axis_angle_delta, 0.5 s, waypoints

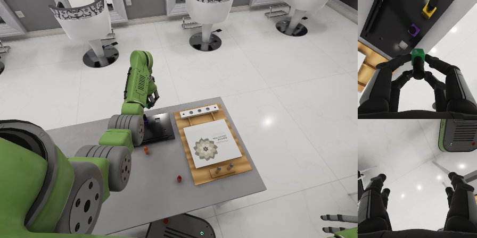R 268 -526 150, 0 0 -100, -1 100 0, 126, tips 18 -74 147, 18 74 147, -18 74 147, -18 -74 147. L 616 328 133, 0 0 -100, 36 93 0, 21, tips 18 19 147, 18 -18 147, -18 -5 145, -18 6 145. Base. Head 16 56. Camera 102 20 832, 53 16 -83, 28 -96 0

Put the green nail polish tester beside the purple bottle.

right position: 0.0 0.0 0.0; middle: 0.0 0.0 0.0; ring: 0.0 0.0 0.0
left position: -2.6 -5.5 -2.5; rotation: 0.00 0.00 -1.00 35.2; gripper: 0.7; thumb: 0.0 -0.9 -0.3; index: 0.0 1.4 -0.5; middle: 0.0 1.1 -0.5; ring: 0.0 -1.1 -0.5
base: 0.0 0.0 0.0
